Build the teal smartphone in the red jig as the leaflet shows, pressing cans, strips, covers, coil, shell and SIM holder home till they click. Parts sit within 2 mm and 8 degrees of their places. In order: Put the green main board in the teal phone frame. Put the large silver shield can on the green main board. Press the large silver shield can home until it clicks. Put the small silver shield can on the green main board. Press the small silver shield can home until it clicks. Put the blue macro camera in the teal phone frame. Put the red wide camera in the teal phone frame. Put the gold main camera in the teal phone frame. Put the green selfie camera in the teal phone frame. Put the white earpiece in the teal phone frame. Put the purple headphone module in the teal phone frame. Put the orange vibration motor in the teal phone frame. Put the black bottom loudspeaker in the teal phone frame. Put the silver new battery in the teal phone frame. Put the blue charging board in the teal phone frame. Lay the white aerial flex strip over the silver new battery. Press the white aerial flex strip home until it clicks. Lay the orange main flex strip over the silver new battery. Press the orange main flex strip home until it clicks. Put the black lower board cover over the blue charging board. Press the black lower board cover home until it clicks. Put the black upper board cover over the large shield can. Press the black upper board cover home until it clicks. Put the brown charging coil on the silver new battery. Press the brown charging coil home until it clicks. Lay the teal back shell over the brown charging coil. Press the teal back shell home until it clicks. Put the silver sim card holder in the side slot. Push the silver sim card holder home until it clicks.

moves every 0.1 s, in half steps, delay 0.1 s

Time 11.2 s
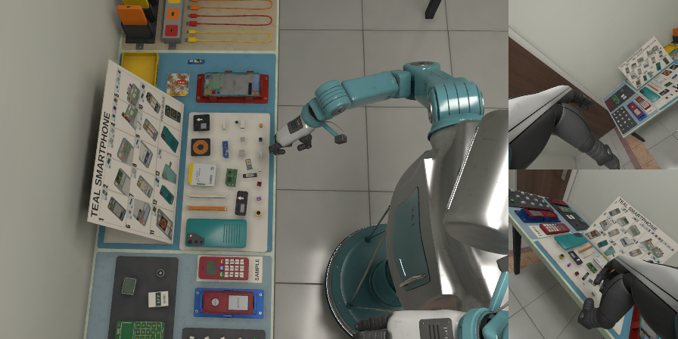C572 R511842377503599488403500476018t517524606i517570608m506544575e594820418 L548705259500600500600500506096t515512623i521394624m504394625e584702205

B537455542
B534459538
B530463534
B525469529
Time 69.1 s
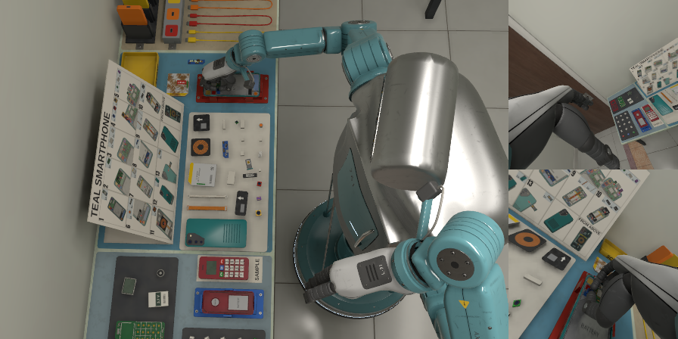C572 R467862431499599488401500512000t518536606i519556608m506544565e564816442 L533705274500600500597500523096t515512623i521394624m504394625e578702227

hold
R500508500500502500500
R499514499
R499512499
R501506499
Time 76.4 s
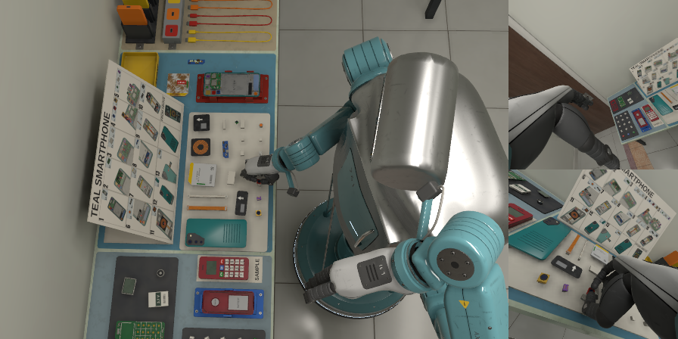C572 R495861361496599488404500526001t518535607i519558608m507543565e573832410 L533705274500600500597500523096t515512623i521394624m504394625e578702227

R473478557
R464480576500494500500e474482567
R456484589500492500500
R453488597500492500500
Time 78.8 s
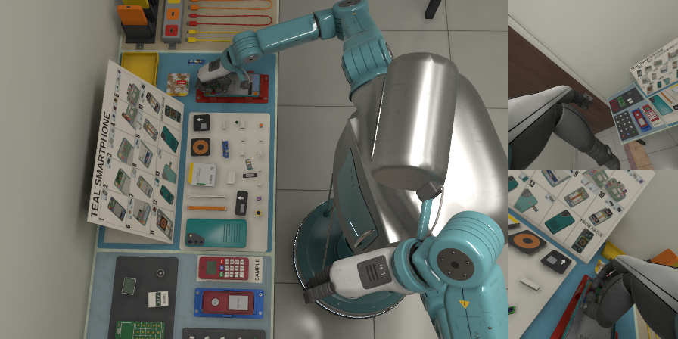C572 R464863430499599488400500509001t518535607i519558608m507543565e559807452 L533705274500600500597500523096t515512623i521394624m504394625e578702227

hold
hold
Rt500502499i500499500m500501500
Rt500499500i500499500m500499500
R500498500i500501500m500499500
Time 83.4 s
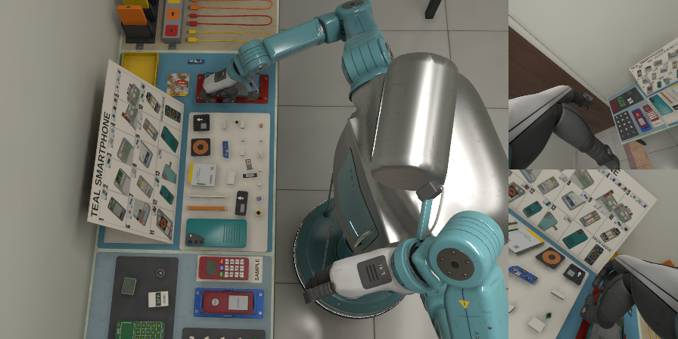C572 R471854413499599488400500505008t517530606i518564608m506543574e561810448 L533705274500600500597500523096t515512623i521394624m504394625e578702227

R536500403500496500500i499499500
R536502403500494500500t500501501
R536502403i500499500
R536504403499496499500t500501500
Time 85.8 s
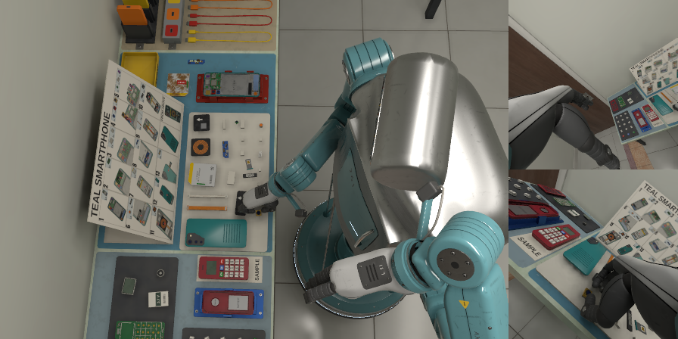C572 R495866339500599488400499494007t517532606i518563608m506543574e562834405 L533705274500600500597500523096t515512623i521394624m504394625e578702227

R500508497
R500504500
hold
hold
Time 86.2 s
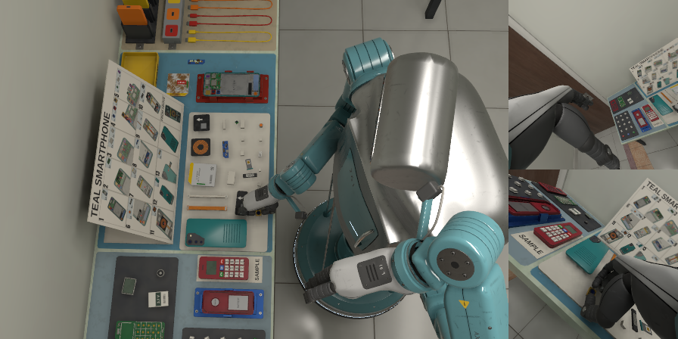C572 R495868339500599488400499494007t517532606i518563608m506543574e563834405 L533705274500600500597500523096t515512623i521394624m504394625e578702227

hold
Rt500504500i500494500
hold
Ri500494499
Rt500499499i500498498
R500500500t501501498i501496497m500501498
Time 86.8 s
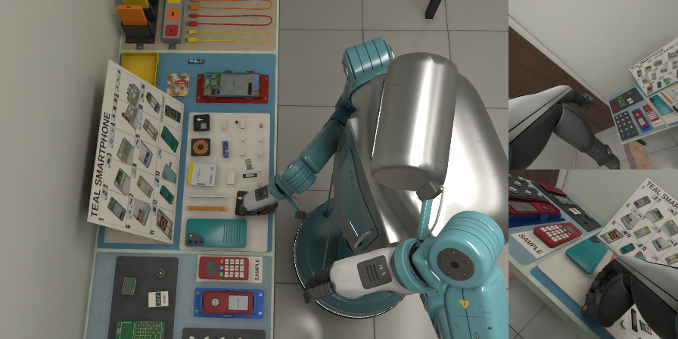C572 R495867339500599488400499494003t517534607i518559609m506543574e563834405 L533705274500600500597500523096t515512623i521394624m504394625e578702227

Rt501502498m500500497
R500498500t501504499m500500497
R500496500m500500497
R500490500m500500497
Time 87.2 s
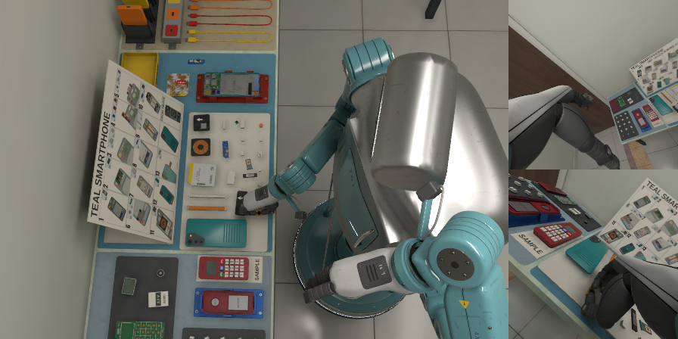C572 R495867339500599488400499494003t518533607i518559608m506543571e563834405 L533705274500600500597500523096t515512623i521394624m504394625e578702227

R500480500t500504498m500500497
R500476500m500500497
R500482500e491500502
R500490500m500501498
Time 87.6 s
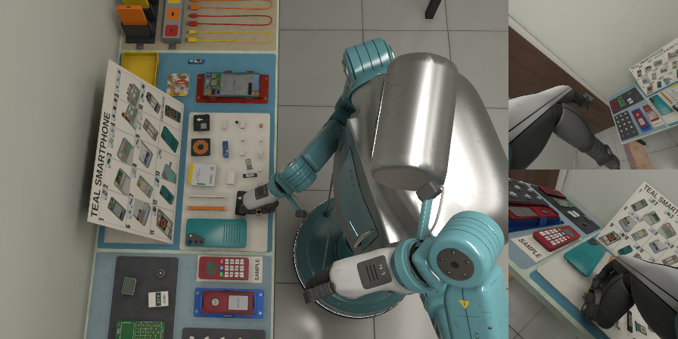C572 R495863339500599488400499494003t518533607i518559608m506543567e562835404 L533705274500600500597500523096t515512623i521394624m504394625e578702227

hold
hold
hold
R495492507
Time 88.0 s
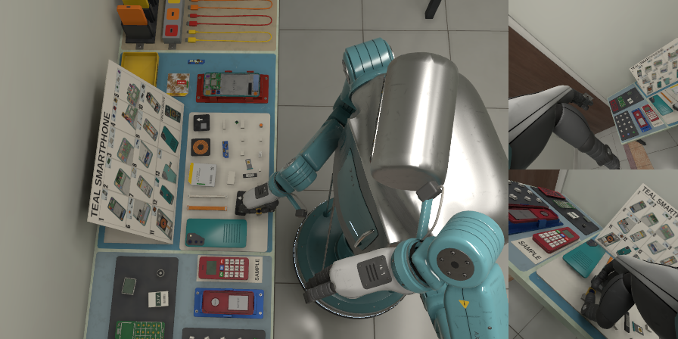C572 R495863339500599488400499494004t518533607i518559608m506544565e561834404 L533705274500600500597500523096t515512623i521394624m504394625e578702227

R491482519
R484480539
R478482556
R469484576499502499500
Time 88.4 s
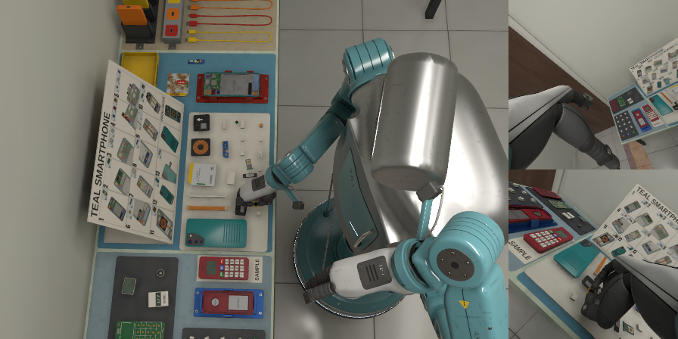C572 R492859346500599488400499494004t518533607i518559608m506544565e560833410 L533705274500600500597500523096t515512623i521394624m504394625e578702227

R463484590
R460488596500502500500
R459490597e489466577
R459494597500504500500e489462577
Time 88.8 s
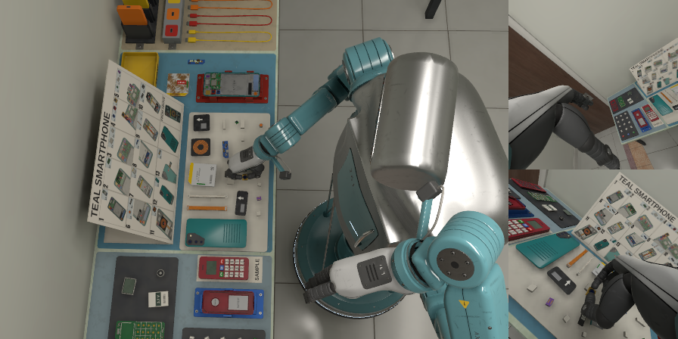C572 R484856367500599487400500495004t518533607i518559608m506544565e558828425 L533705274500600500597500523096t515512623i521394624m504394625e578702227

R459496597
R459498597
R459498597501502501500
R460500599
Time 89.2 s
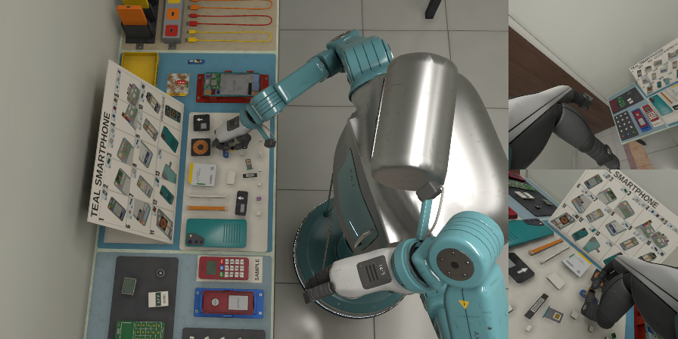C572 R476856388500599487400500497004t518533607i518559608m506544565e557819440 L533705274500600500597500523096t515512623i521394624m504394625e578702227

R460502599501504499500
R459504597
R460506596
R463506590500502500500
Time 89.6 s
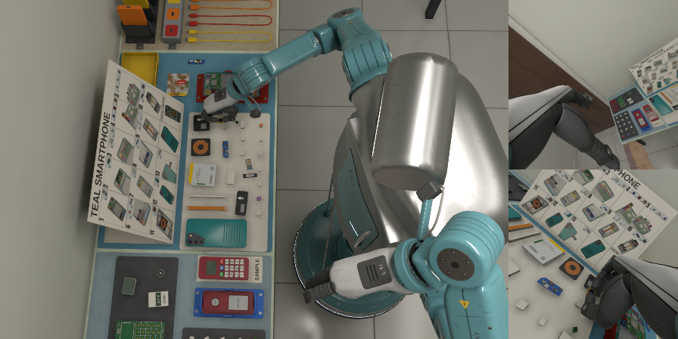C572 R467856409501599487400500499004t518533607i518559608m506544565e556810449 L533705274500600500597500523096t515512623i521394624m504394625e578702227

R465508583
R468510572501502501500
R474512561501502501500
R481514547t499504497i500497500m500500499
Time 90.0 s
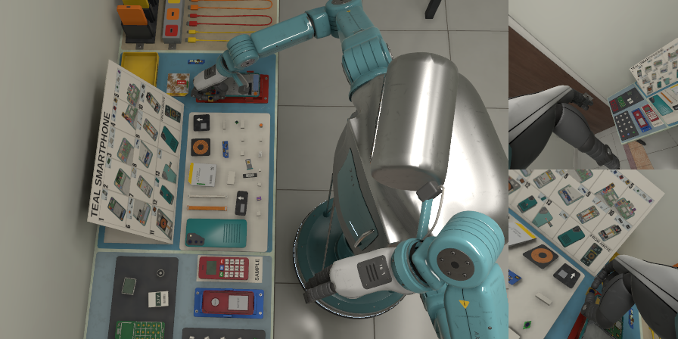C572 R461859425500599487400500500004t518533607i518559608m506544565e554804453 L533705274500600500597500523096t515512623i521394624m504394625e578702227

R486516535500502500500
R492514521
R497510508
R499506501
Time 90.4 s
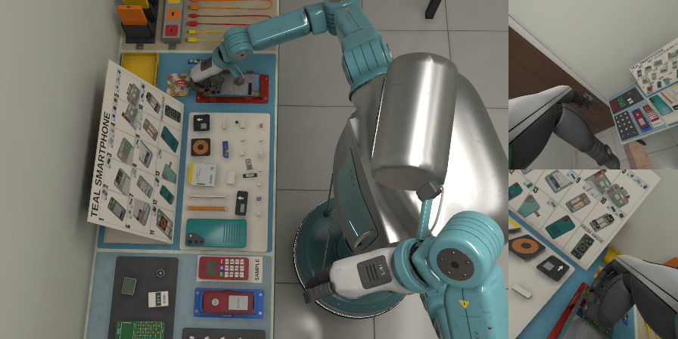C572 R459861430500599487400500501003t517534605i518560609m506544564e553804454 L533705274500600500597500523096t515512623i521394624m504394625e578702227

Ri501495497
hold
hold
R503506500500508500500
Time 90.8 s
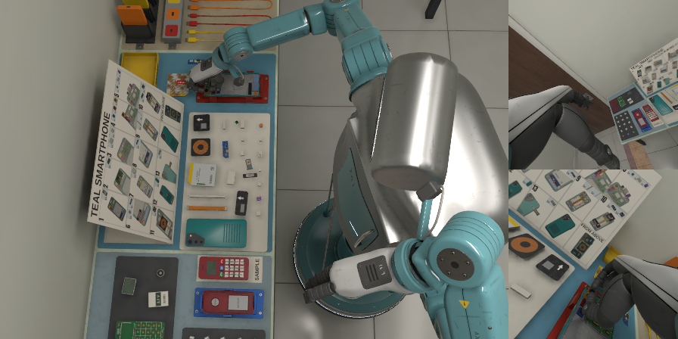C572 R459862430500599487400500501003t517534605i518560609m506544564e553804454 L533705274500600500597500523096t515512623i521394624m504394625e578702227

R504510499501514501500
R503506500501512501500
R501502501
R500502500500502500500
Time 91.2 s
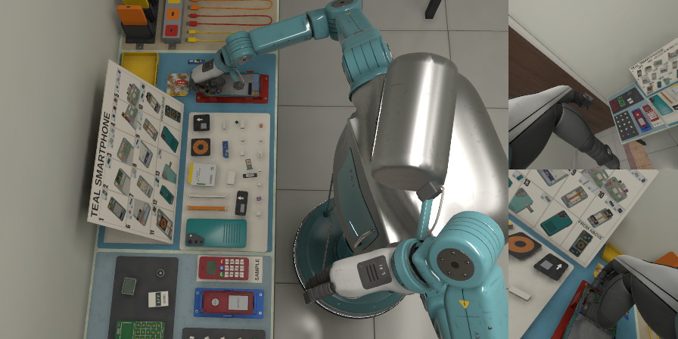C572 R459863430499599488400500509003t517534605i518560609m506544564e554807452 L533705274500600500597500523096t515512623i521394624m504394625e578702227

hold
Rt501502499
hold
Ri501496498
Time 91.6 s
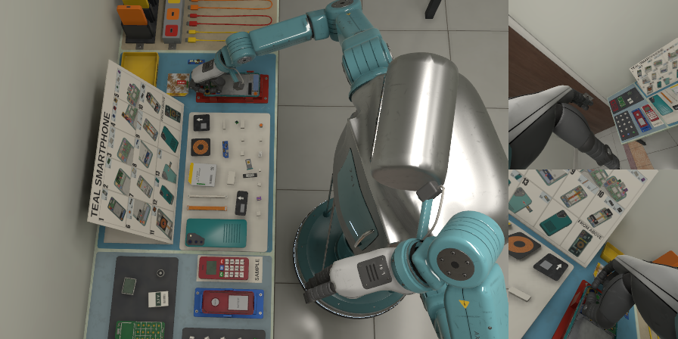C572 R459863430498599488400500509003t518534606i518560609m506544564e554807451 L533705274500600500597500523096t515512623i521394624m504394625e578702227

Rt499501500i500499500
Rt499500500i500501500
R500496500t500499500i500502500
R501490501t500498500
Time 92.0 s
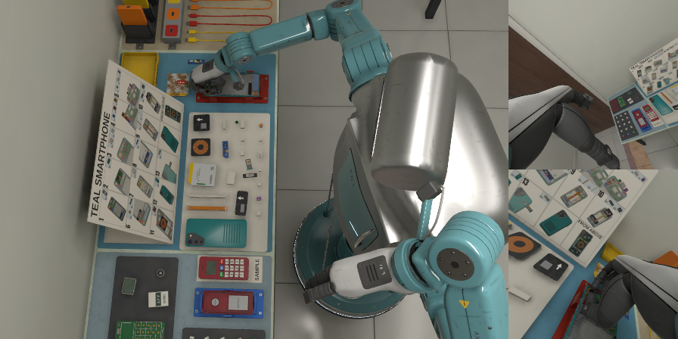C572 R459863430498599488400500509004t517534606i518560609m506544564e554807452 L533705274500600500597500523096t515512623i521394624m504394625e578702227

R501484507t500499500i499502500m500499504
R501480510i500501499m500500506
R500482508i500500499m500500506
R501490507m500500505
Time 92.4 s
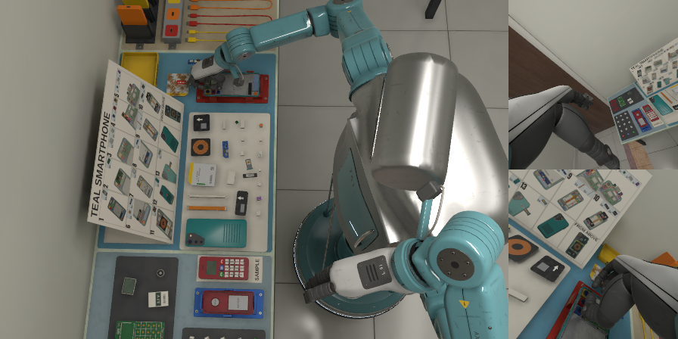C572 R459859431498599488400499509005t517533606i518562608m506544570e555805453 L533705274500600500597500523096t515512623i521394624m504394625e578702227

Rt500500501
Rm500500502
Rm500500502
hold
R500498500t500497500i499502500
R501492499500496497500t500491500i499508500
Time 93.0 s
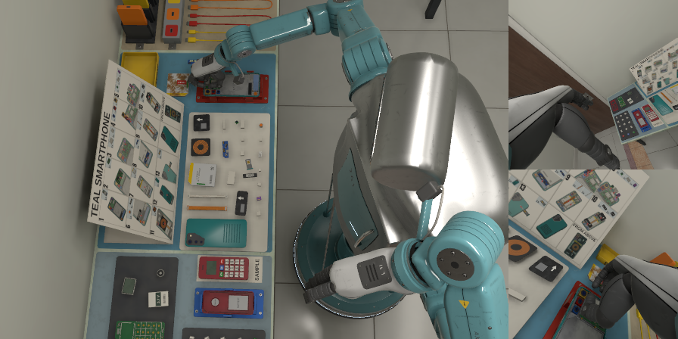C572 R459859432498599488400500509006t517532607i518562608m506543574e555804453 L533705274500600500597500523096t515512623i521394624m504394625e578702227

R503486497502492496500t499487501i498513500
R510480491502486496500t498486503i498516503
R521478481503480494500t497484510i498517511
R532478473505476493500t498485515i499513516
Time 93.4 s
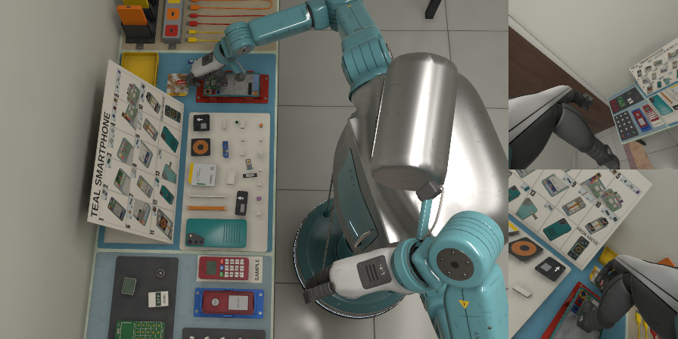C572 R462855430503599490400503499032t515515611i515581614m506543574e554800456 L533705274500600500597500523096t515512623i521394624m504394625e578702227

R541480468506472492500t500489513
R547488465506468489500t503495507i501503505
R546494464508468490500t502499502
R547498463508468490500t500499500i500501500
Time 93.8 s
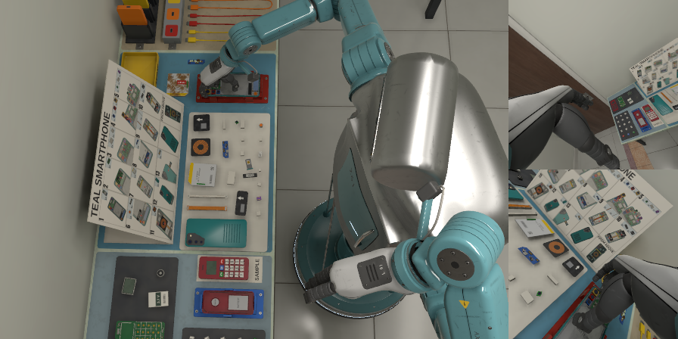C572 R472852423511599496403510478047t517504624i515590625m506543574e555794460 L533705274500600500597500523096t515512623i521394624m504394625e578702227

R547502463506470492500t499499500
R544506465507472493500t499499500
R541510468507472493500
R534514475506476495500
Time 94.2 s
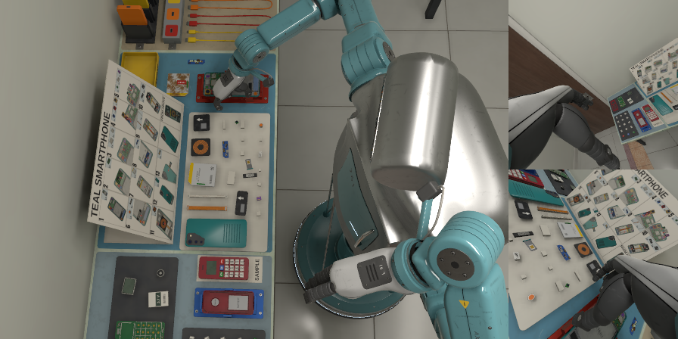C572 R481853416516599505411516458048t515504624i515590625m506543574e556791461 L533705274500600500597500523096t515512623i521394624m504394625e578702227

R525518480504480496500
R518518487504484496500
R512518492503488497500
R504514496501492499500e489492502
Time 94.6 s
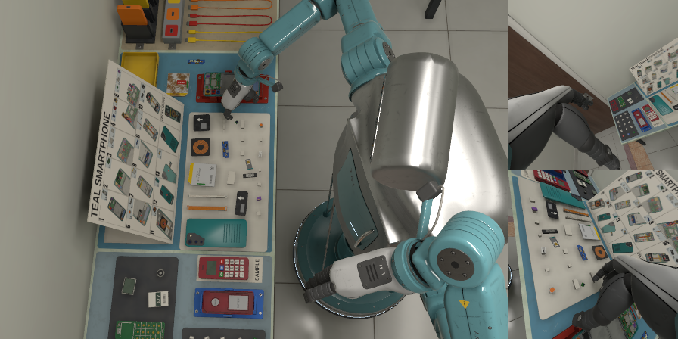C572 R485857413517598510417520448048t515504624i515590625m506543574e554790462 L533705274500600500597500523096t515512623i521394624m504394625e578702227

R501508499501496499500
hold
hold
hold
R503508494500502500500
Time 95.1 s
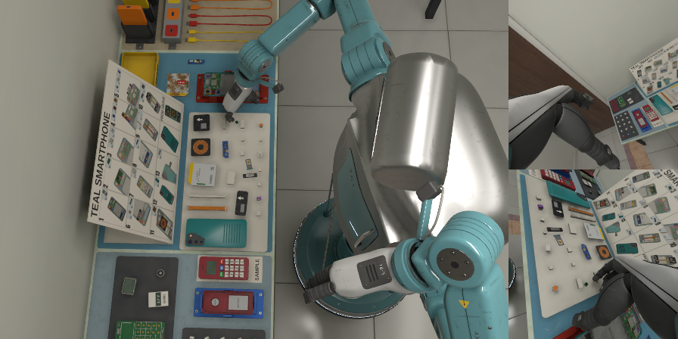C572 R486858413518598511418521446048t515504624i515590625m506543574e553789462 L533705274500600500597500523096t515512623i521394624m504394625e578702227

R505518490500504500500
R506522492500506500500
R503522494500506500500
R502516496500504500500
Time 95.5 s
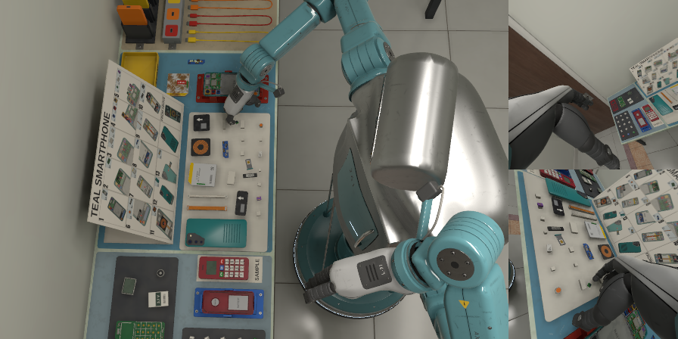C572 R487861411518598511417521449048t515504624i515590625m506543574e554792461 L533705274500600500597500523096t515512623i521394624m504394625e578702227

R501510499
R501504501
R503502503
R503500506
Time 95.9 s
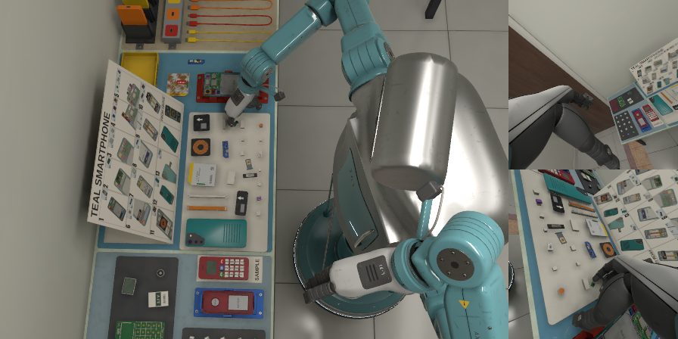C572 R487863411518598511416521450048t515504624i515590625m506543574e554793460 L533705274500600500597500523096t515512623i521394624m504394625e578702227

R505498509
R507498510
R507500507
R503500506
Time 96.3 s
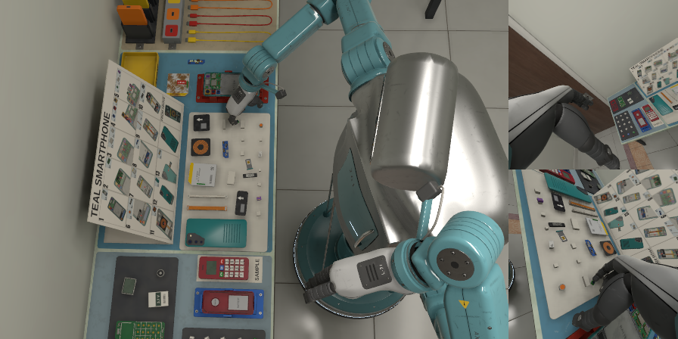C572 R488863413518598511416521450048t515504624i515590625m506543574e556792461 L533705274500600500597500523096t515512623i521394624m504394625e578702227

R501500504
R503500503
R501500501
R499498499
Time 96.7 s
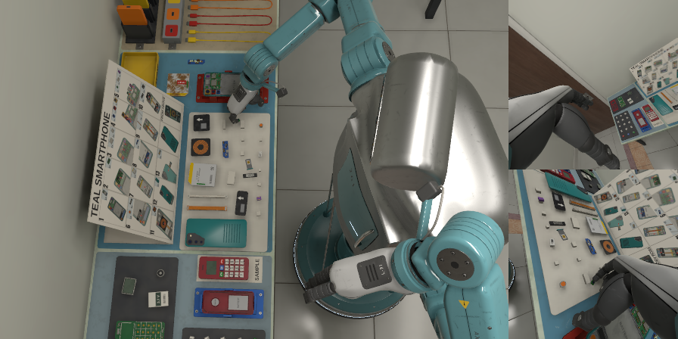C572 R489863413518598511416521450048t515504624i515590625m506543574e556791461 L533705274500600500597500523096t515512623i521394624m504394625e578702227

R497494497
R499484496
R499476499
R500482500
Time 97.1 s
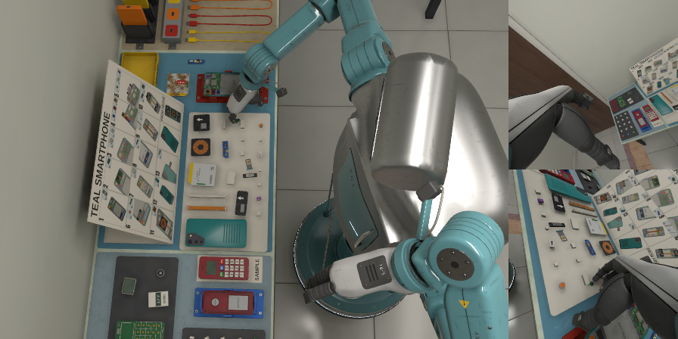C572 R488861413518598511416521450048t515504624i515590625m506543574e556790462 L533705274500600500597500523096t515512623i521394624m504394625e578702227

hold
hold
hold
R500498500499502501500t500503497i500494492
R499496499497502503500t500508490i500489483
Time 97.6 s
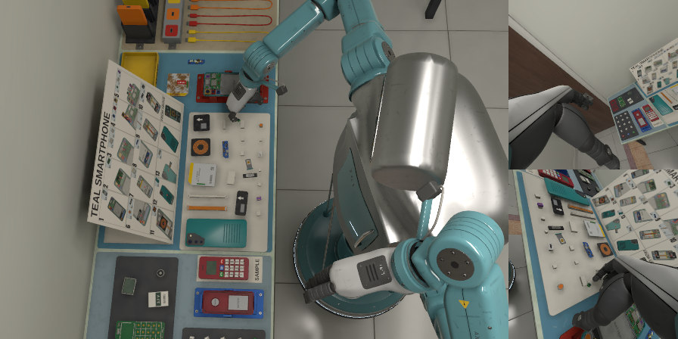C572 R488859413518598511416521450048t515504624i515590625m506543574e556790462 L533705274500600500597500523096t515512623i521394624m504394625e578702227

R496498498497502503500t500511483i501490484
R493500501494502503500t500509486i501491491
R490502501493502504500t501510492i502490498
R487504501493504504500t501510497i501489499
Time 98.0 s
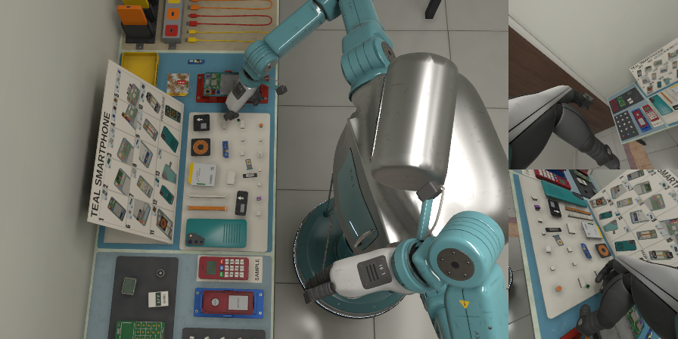C572 R487859413516598507415517451028t516516608i516575608m506543574e557791461 L533705274500600500597500523096t515512623i521394624m504394625e578702227

R486504499493504504500t501511499i501488500
R487506501491504505500t501508499i501490500
R489508502493504507500t501505500i501495500
R487510501493504507500t501505500i501497500
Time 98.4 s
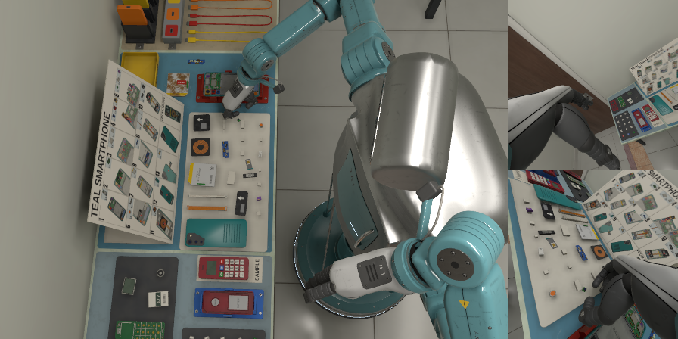C572 R484860413513599501413512453009t517528606i518561608m506543574e559792461 L533705274500600500597500523096t515512623i521394624m504394625e578702227

R489510499491504505500t500505500i500499500
R490510501491504505500t499497499i500496499m500500499
R490508501493504504500t500499500i500499500m500500501
R492508500493504504500t500502500m500500501
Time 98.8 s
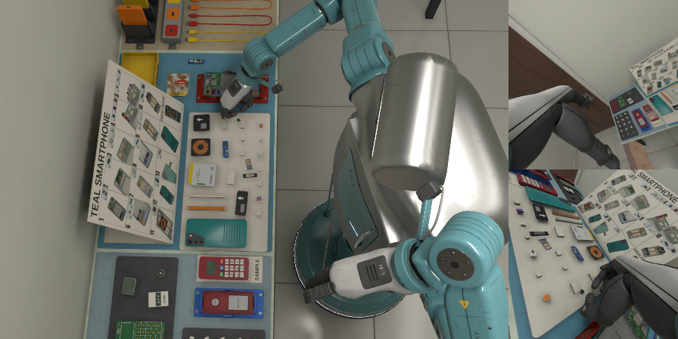C572 R482862412509599495411505455005t517531606i518558608m506543574e560794460 L533705274500600500597500523096t515512623i521394624m504394625e578702227

R493508498494504505500t500503499i500498499m500500499
R494508500496504504500t500501500i499500500m500501500
R497508503497502503500i500499500
R499506501497500503500t501503499i501497499m500500499
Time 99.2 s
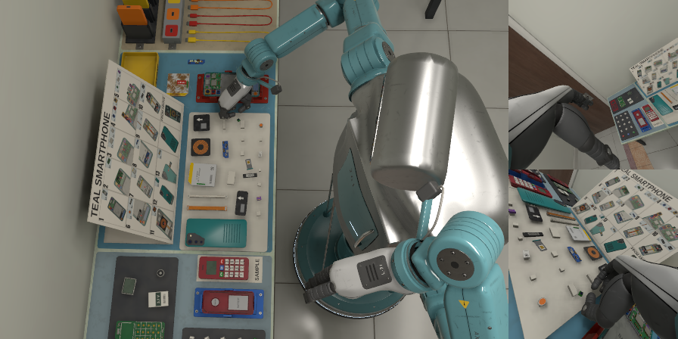C572 R480864412506599490410501457003t517533606i518558608m506544574e561796459 L533705274500600500597500523096t515512623i521394624m504394625e578702227

Rt500501500i500500499m500500501
R500502500t500502500i500502500m500500501
Rm500500501
hold
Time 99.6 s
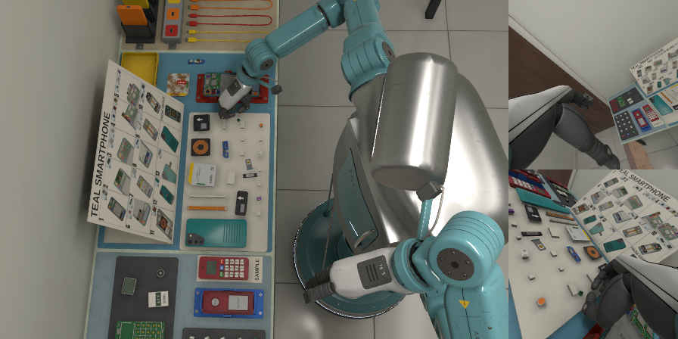C572 R480864412505599489410500457001t518535606i519558607m506544575e561796458 L533705274500600500597500523096t515512623i521394624m504394625e578702227

hold
R505508493
R508516488499500499500
R505520487
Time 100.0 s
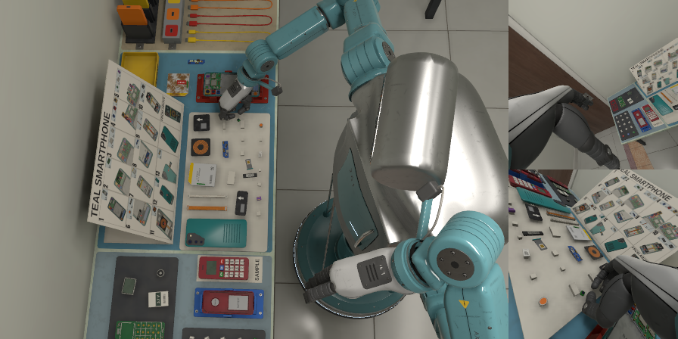C572 R481866411505599489410500457001t518535606i519559607m506544575e561798458 L533705274500600500597500523096t515512623i521394624m504394625e578702227

R503522492
R502516496
R501510499
hold
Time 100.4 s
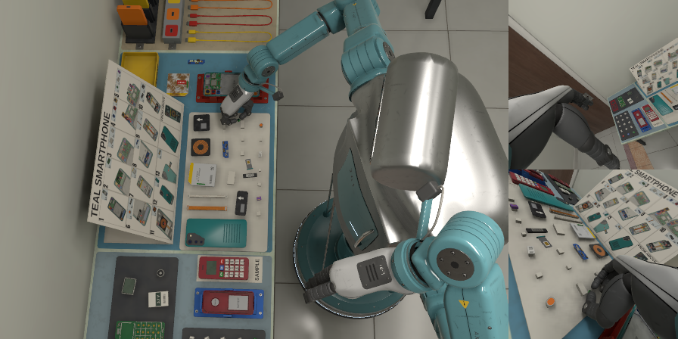C572 R481870410505599489410500457001t518535606i519559607m506544575e561800456 L533705274500600500597500523096t515512623i521394624m504394625e578702227

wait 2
Rt500504500i500496500
hold
Ri500495500
Rt500498500i500499500
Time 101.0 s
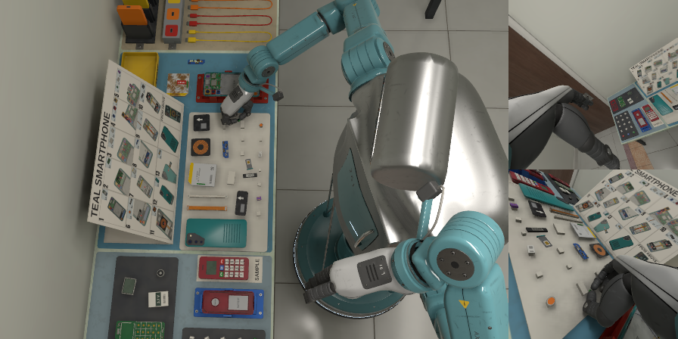C572 R481870410505599489410500457000t517538606i519557608m506544574e561800456 L533705274500600500597500523096t515512623i521394624m504394625e578702227

Rt500500498i500498498m500500499
Rt501502498i501497498m500500497
Rt501504498i501496498
R500496500m500500497
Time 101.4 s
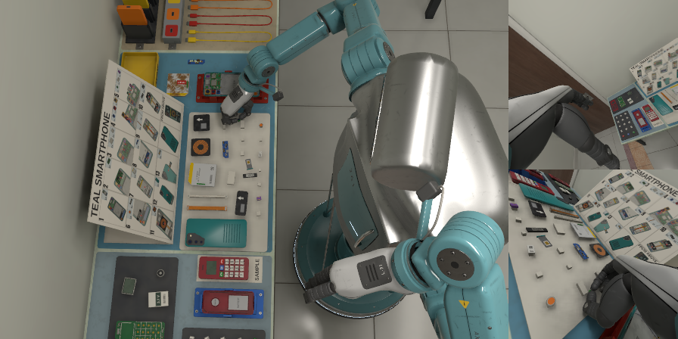C572 R481870410505599489410500457000t518536606i519556607m506544572e561800456 L533705274500600500597500523096t515512623i521394624m504394625e578702227

R500488500i500497499m500500497
R501480499m500500497
R501478499m500500497
R500482500
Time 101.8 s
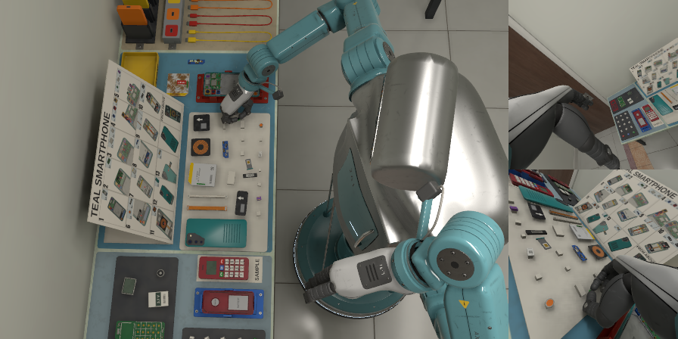C572 R481867410505599489410500457000t518537606i519556608m506544569e562798457 L533705274500600500597500523096t515512623i521394624m504394625e578702227

R499488501t500503499i501496498m500500497
R500496500
hold
hold
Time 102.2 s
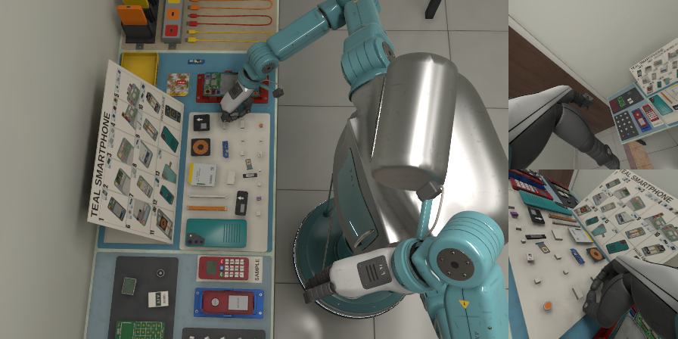C572 R481865410505599489410500457000t518536606i519555608m507544566e562797458 L533705274500600500597500523096t515512623i521394624m504394625e578702227

hold
R496490504500504500500
R492480510500510500500
R481472520500516500500
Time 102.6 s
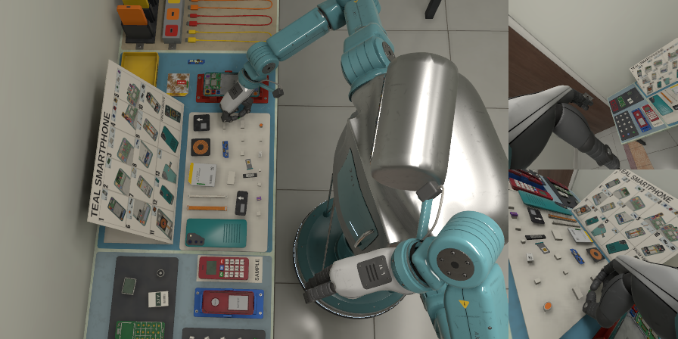C572 R481863410505599489409500459000t518536606i519555608m507544565e562797458 L533705274500600500597500523096t515512623i521394624m504394625e578702227

R467470532500522500500
R451474550500530500500
R442480561500536500500
R439488564500536500500
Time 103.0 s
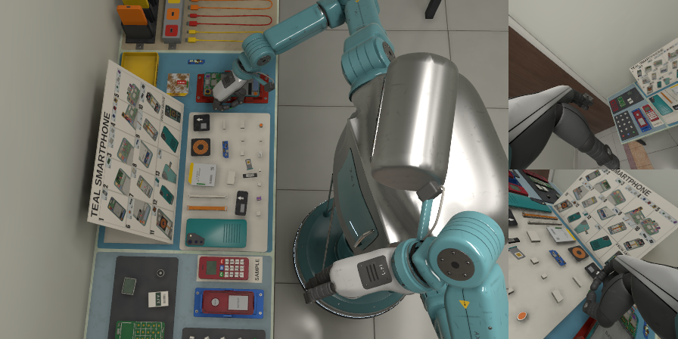C572 R473858419503599488403500476000t518536606i519555608m507544565e560798457 L533705274500600500597500523096t515512623i521394624m504394625e578702227

R443498560500534500500
R452506552501530501500
R460512542501524501500
R472518531501518501500
